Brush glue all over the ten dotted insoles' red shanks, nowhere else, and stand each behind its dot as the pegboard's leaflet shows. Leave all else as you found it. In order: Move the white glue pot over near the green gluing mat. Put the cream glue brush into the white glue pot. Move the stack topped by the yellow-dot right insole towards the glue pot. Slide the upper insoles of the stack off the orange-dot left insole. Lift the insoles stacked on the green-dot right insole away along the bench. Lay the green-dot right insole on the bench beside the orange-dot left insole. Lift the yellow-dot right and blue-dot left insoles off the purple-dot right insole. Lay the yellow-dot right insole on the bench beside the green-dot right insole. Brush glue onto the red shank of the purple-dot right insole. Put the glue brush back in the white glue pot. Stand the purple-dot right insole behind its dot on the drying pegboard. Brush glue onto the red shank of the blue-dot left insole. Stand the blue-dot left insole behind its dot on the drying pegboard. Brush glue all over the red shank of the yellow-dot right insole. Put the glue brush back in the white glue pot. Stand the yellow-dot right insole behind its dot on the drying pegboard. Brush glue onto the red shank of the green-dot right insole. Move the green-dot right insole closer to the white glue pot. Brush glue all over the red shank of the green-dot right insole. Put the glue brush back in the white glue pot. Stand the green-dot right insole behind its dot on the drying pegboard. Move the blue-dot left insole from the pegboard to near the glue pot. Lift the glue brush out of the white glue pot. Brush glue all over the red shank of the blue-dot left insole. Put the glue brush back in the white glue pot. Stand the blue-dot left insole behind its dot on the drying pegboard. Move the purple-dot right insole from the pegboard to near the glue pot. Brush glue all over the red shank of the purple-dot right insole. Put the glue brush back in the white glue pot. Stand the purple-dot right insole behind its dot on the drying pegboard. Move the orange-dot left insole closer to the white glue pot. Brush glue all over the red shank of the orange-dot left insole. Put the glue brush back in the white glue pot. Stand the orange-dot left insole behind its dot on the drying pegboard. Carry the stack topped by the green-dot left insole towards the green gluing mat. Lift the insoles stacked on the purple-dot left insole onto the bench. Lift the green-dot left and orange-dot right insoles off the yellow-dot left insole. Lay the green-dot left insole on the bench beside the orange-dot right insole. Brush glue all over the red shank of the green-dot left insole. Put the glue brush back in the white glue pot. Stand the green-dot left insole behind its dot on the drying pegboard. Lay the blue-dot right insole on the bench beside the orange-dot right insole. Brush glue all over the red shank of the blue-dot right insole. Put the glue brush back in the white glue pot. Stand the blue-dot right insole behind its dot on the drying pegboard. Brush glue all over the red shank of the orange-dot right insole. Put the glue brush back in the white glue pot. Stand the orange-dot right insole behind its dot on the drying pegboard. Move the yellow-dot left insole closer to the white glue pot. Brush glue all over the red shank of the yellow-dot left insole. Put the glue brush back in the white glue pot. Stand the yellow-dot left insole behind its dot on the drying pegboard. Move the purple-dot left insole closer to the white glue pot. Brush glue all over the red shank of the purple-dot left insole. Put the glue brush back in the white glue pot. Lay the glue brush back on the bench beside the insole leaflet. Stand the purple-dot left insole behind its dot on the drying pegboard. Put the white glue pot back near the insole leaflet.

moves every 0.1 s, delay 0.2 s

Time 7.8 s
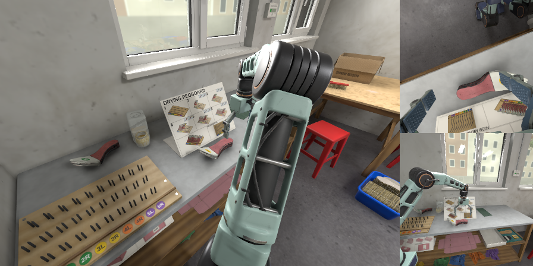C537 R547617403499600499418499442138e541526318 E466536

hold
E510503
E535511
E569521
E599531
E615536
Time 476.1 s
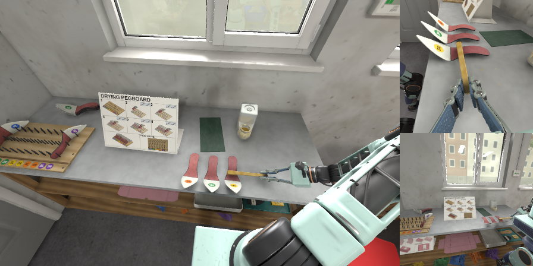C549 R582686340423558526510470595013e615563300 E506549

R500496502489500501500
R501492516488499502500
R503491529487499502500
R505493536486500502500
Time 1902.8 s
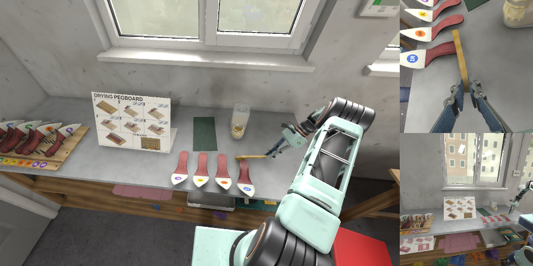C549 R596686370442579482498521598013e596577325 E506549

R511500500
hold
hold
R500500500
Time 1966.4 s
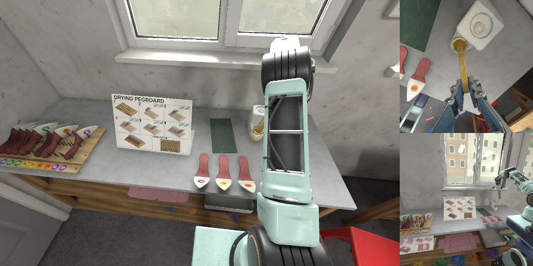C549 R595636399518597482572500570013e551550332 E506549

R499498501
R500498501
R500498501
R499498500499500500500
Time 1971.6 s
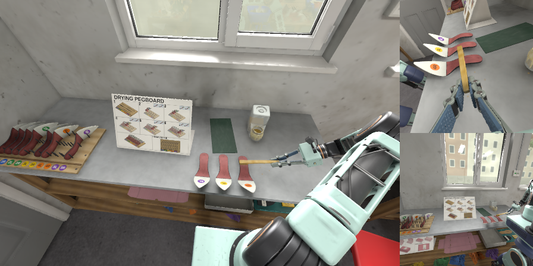C549 R596679355417555504505500600013e612575309 E506549

R511506498505499500500
R507510499
R499513500501500500500
R485510501
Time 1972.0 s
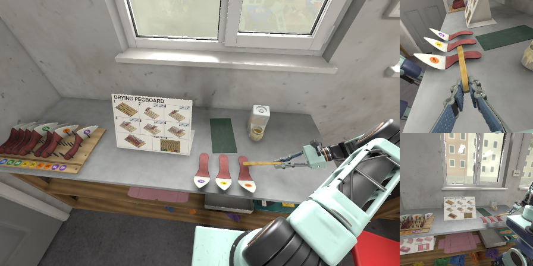C549 R601681354416555507503492600013e615579307 E506549

R473505501
R481502501500500499500
R498501501500500499500
R517501499
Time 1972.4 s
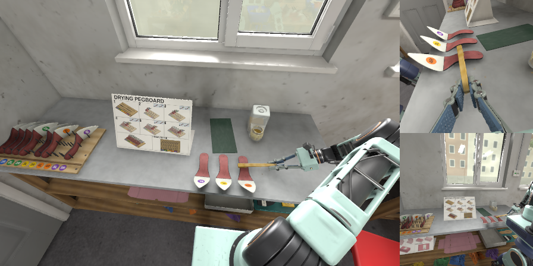C549 R594685354416555507503492600013e614579308 E506549

R529500498
R534500498500500499500
R529500498
R505498500
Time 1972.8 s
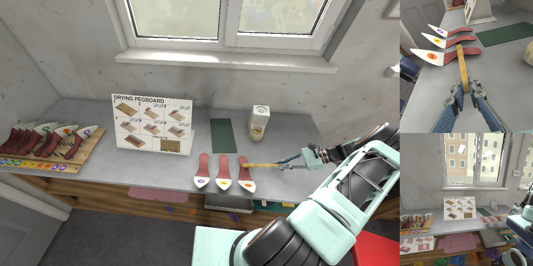C549 R602685354417555507503492600013e615582308 E506549

R478497501
R464498502
R466500502
R480502501500500500500
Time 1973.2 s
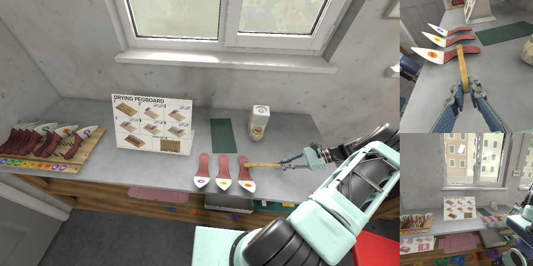C549 R601685354417556507503492600013e615583307 E506549

R498502500
R516501499500500500500
R528500498
R534500498500500499500
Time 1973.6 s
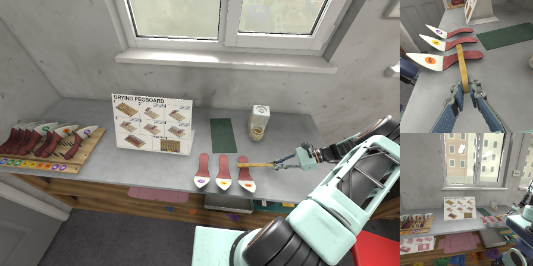C549 R595685354418556507503492600013e613578309 E506549

R530500499
R504498500
R478497501
R465498502
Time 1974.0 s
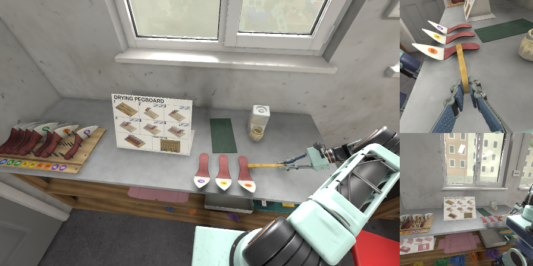C549 R607685354418557507503492600013e616585307 E506549

R466500502e495481501
R481502501500500500500e497491501
R499502500e500500499
R515501499500500500500e503508498
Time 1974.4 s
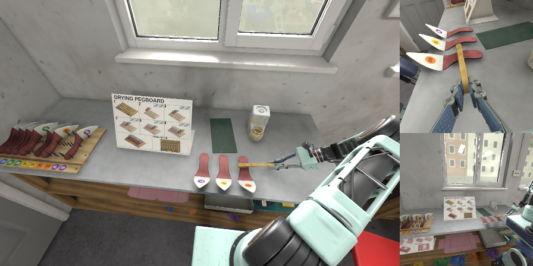C549 R595685354418557507503492600013e614577308 E506549

R528500498e505513496
R534500498500500499500e507517495
R530501498
R504499500
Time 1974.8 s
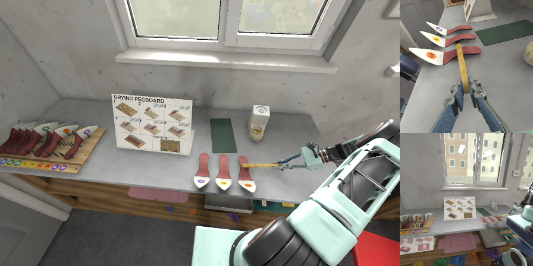C549 R602685354419558507503492600013e615580307 E506549

R478497502
R465497503
R466500502
R481502500
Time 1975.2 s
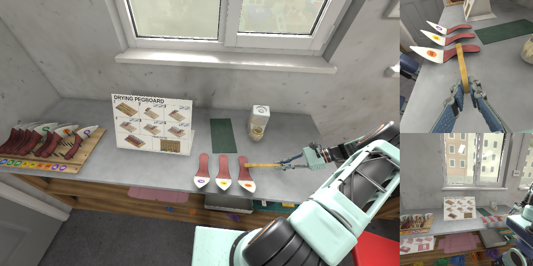C549 R601685354419558507503492600013e615580307 E506549

R498502500500500500500
R515501499500500499500
R527500498
R534500498
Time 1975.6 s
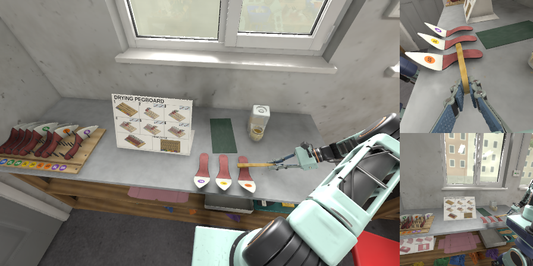C549 R595685354419559507503492600013e613575308 E506549

R531500498
R505499500
R477497501
R464497502500500499500
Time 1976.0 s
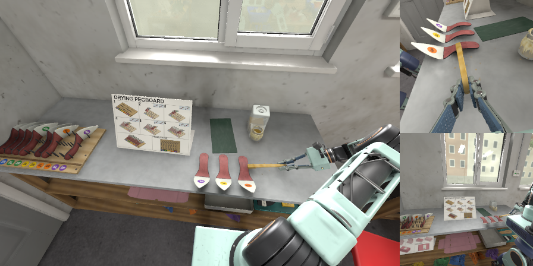C549 R607685354420559507503492600013e616582306 E506549

R467500502
R481502501
R497502500500500500500
R516501499
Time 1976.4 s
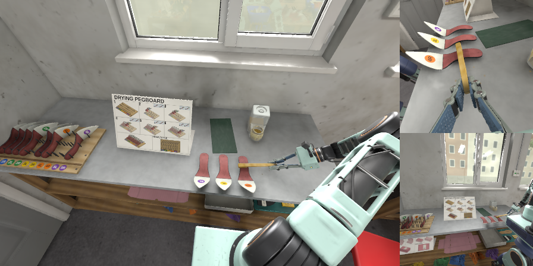C549 R594685354420560507503492600013e613574308 E506549

R528500499500500499500
R534500498
R530500498
R505498500
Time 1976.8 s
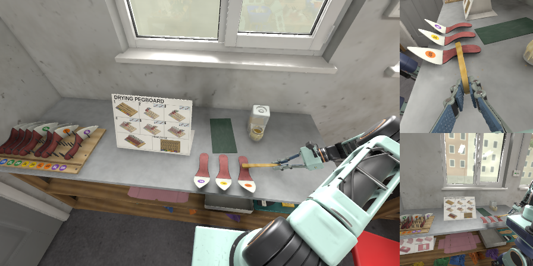C549 R602685354421561507503492600013e614577307 E506549

R478497501
R464498502
R466500502
R481502501500500500500
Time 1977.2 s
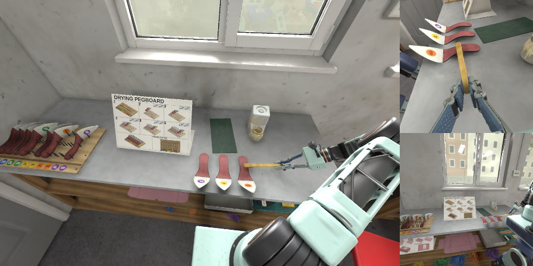C549 R601684354421561508503492600013e615578307 E506549

R499502500500500499500
R516501499
R528501499
R534501498
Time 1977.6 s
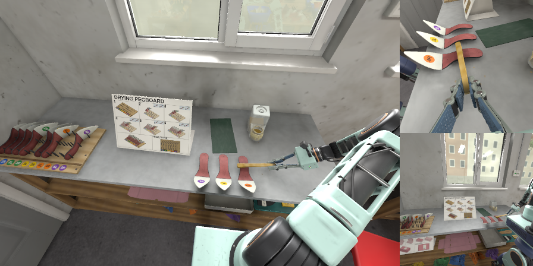C549 R595685354422562507503492600013e612573308 E506549

R530500498500500499500
R505498500
R477497501
R464498502
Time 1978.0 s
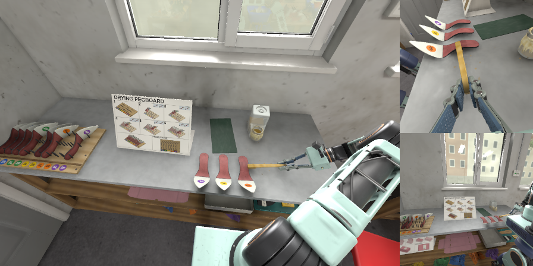C549 R607685354422562507503492600013e615580307 E506549

R466500502
R481501501
R499502500500500500500
R516501499
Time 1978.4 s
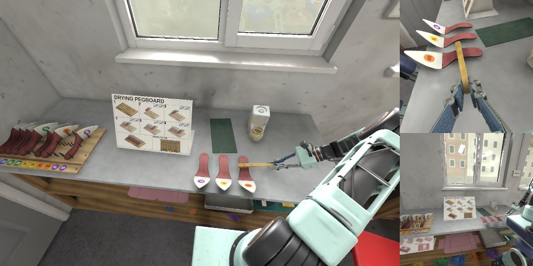C549 R594685354422563507503492600013e612572308 E506549

R527500499
R531500498500500499500
R529500498
R517500499
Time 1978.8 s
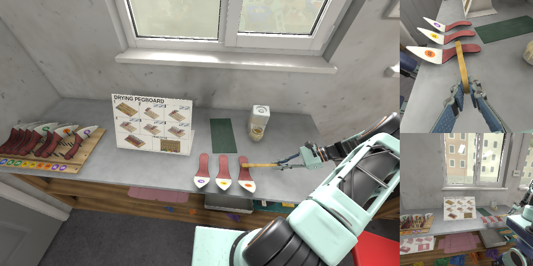C549 R602685354422563507503492600013e613575308 E506549

hold
hold
hold
R487498501
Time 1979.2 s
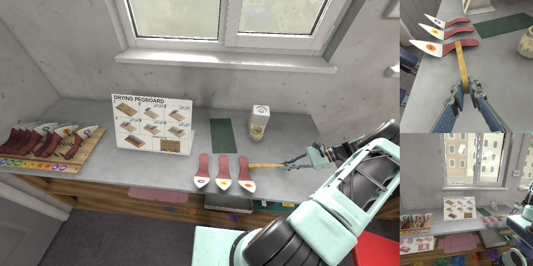C549 R608685354423563507503492600013e615579307 E506549

R474497502
R467498502
R468500502
R481502501
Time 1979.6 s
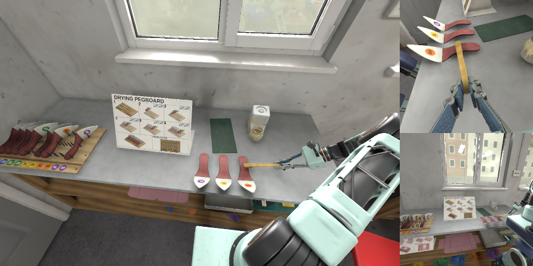C549 R601684354423564508503492600013e614575307 E506549

R498502500500500499500
R516501499
R528500499
R534500498
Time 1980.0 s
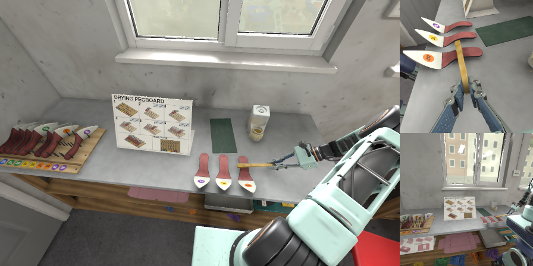C549 R595685354424564508503492600013e611570309 E506549

R531500498
R505498499500501499500
R477497501
R464498503
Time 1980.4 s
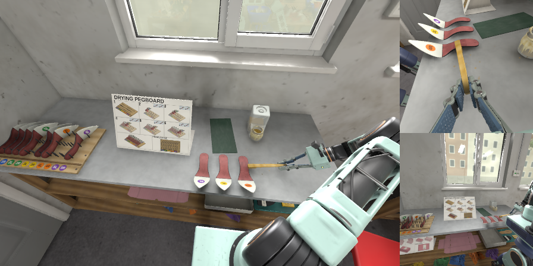C549 R608685354424564508503492600013e614577307 E506549

R466500502
R481502501
R498502500
R515501499500500500500
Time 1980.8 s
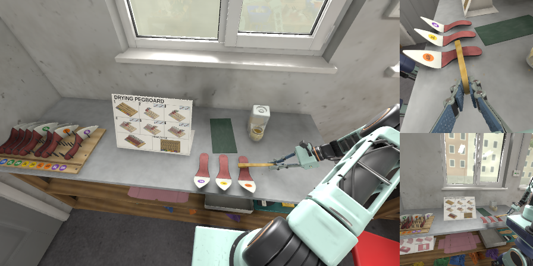C549 R595684354425565508504492600013e611569308 E506549

R528500498
R534500498500500499500
R531500498
R505499500
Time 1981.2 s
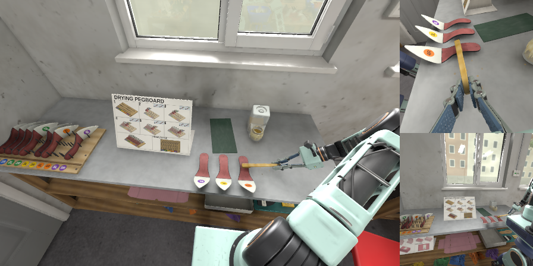C549 R602685354425565508503492600013e612572308 E506549

R477497502
R464498503
R466500502
R481502500
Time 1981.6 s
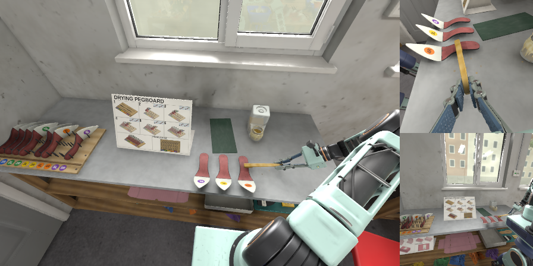C549 R601684354425566508504492600013e613572307 E506549

R498501500500500500500
R515501499
R528501499500500499500
R534500498
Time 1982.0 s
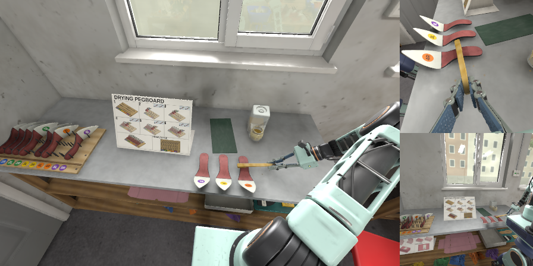C549 R594685354426566508503492600013e610568309 E506549

R531500498
R505498500
R477497501
R463498502
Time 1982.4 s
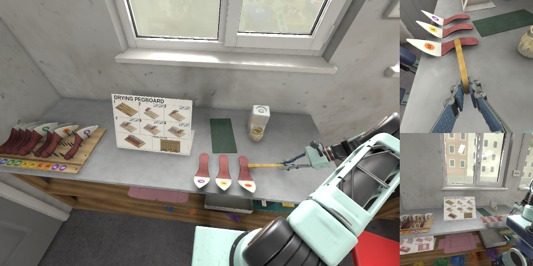C549 R607685354426567508503492600013e613574307 E506549

R466500502
R482502501
R498502500500500500500
R515501499500500499500
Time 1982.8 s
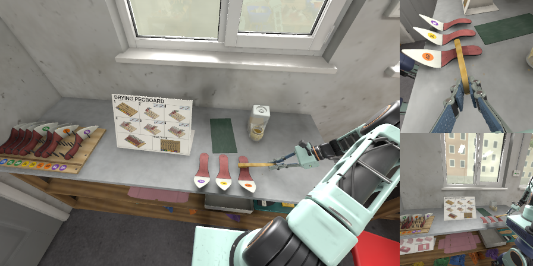C549 R594684354426567508503492600013e610567309 E506549

R528500498
R534500498
R530500498
R505498500
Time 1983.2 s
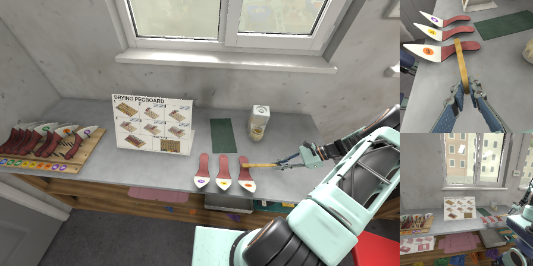C549 R602685354427568508503492600013e611569308 E506549

R478497502
R464498502
R466500502
R480502501
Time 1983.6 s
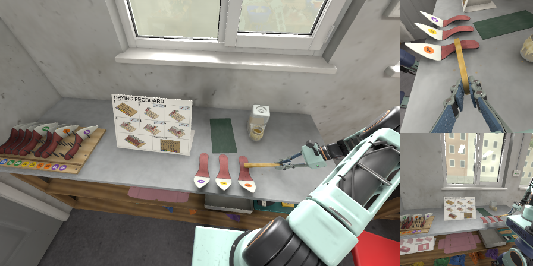C549 R601684354427568508503492600013e612570308 E506549

R498502500499500499500
R516501499
R528500499
R535500498
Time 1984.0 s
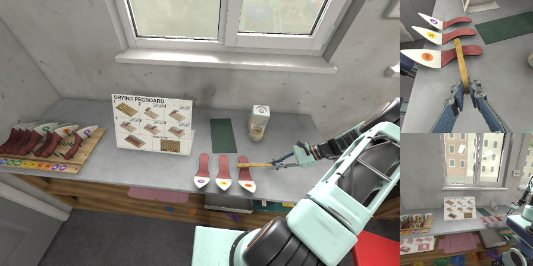C549 R594685354428569508503492600013e609566309 E506549

R531500498500500499500
R504498500
R478497501
R465498502
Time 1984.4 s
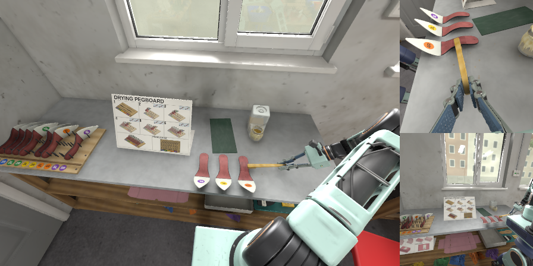C549 R607684354428569507503492600013e612572308 E506549

R466500502
R480502501
R497502500500500500500
R515501499
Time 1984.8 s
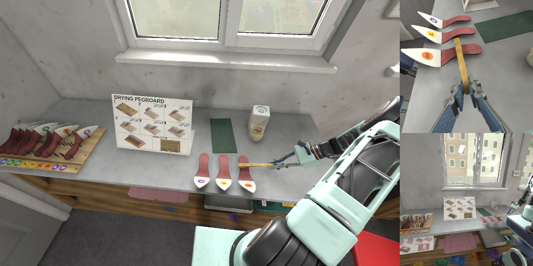C549 R595684354429570508503492600013e608565309 E506549

R528500498
R535500498
R531500498500500499500
R505499500
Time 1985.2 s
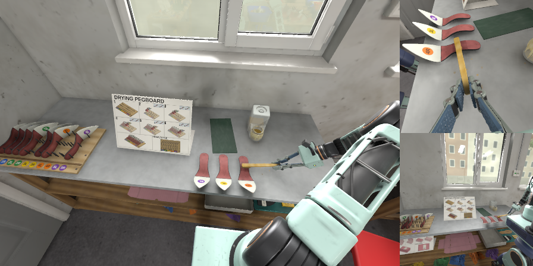C549 R602684354429570507503492600013e610567309 E506549

R477497502
R464498502
R466500502e492484501
R481502501
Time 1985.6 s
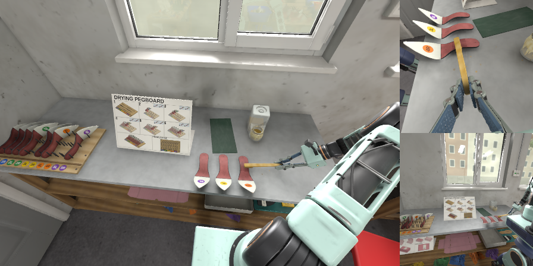C549 R601684354430571508503492600013e610568308 E506549

R498502500500500500500
R515501499
R527500498500500499500
R532500498
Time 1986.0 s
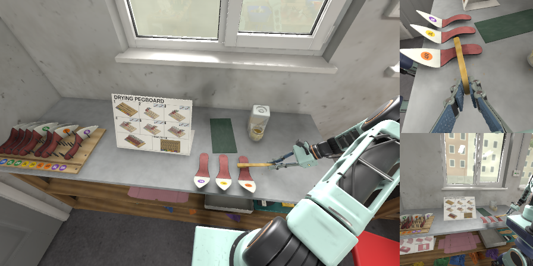C549 R595684354430571508503492600013e608564309 E506549

R529500499
R517500499
hold
R500500500
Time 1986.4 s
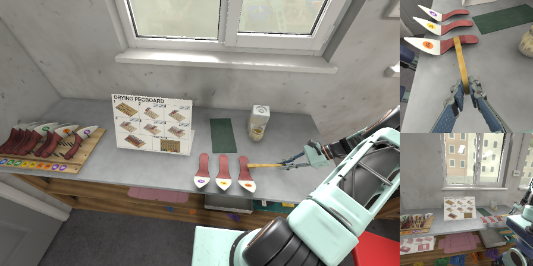C549 R607684354430571507503492600013e611569307 E506549

hold
R498500500
R486499501500501500500
R474497502
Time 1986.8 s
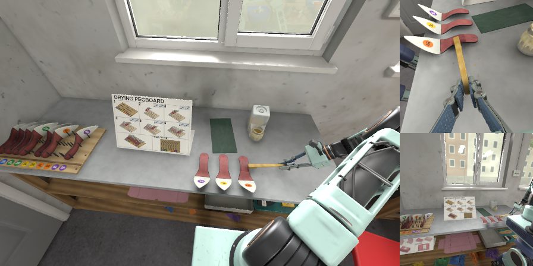C549 R608684354431572508503492600013e612570307 E506549

R467498502
R468500502
R481502501500500500500
R498502500500500499500
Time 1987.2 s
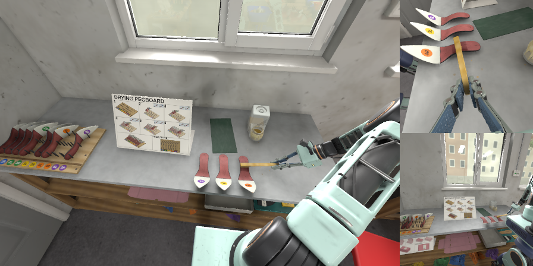C549 R596684354431572508504492600013e609564308 E506549

R515501499
R528500498
R535500497
R531500498
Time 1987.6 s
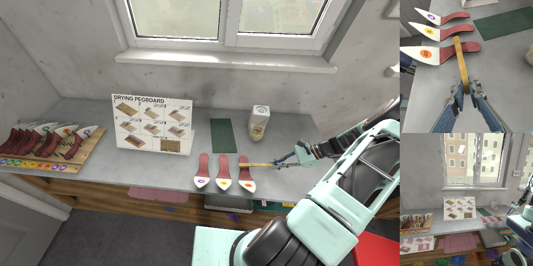C549 R598684354432572508504492600013e608563309 E506549

R504499500
R478497501500500499500
R465497503
R466500503
